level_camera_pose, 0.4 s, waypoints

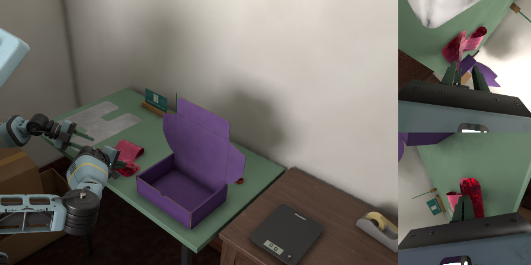R -252 958 1165, 44 62 65, -34 78 -52, 2. L -402 934 1260, 92 38 -4, 36 -83 43, 36. Base. Camera 1000, 3 56 83, 100 -5 0
R437739541544562565466578448002 L399734565592538496536417543036 B500500500

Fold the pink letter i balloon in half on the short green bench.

R437742541543563564466577447003 L401718564594528480533408523052
